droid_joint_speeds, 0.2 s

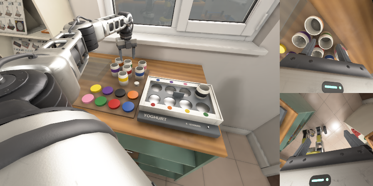R joints 149 70 -120 122 -60 102 -129, 310 -290 285, 0 0 -100, 0 -100 0, 110. L joints 88 57 -88 38 -93 88 48, 497 581 105, 1 4 -100, 92 -39 -1, 68. Torso joints 390. Base. Head 46 45. Camera 97 58 445, 49 50 -71, 72 -70 0

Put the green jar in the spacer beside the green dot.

[0.00, 0.00, 0.00, 0.00, 0.00, 0.00, 0.00, 0.00, -0.20, 0.07, 0.01, 0.18, 0.05, -0.18, 0.11, 0.37, 0.000, 0.000, 0.000, 0.00, 0.00, 0.00]
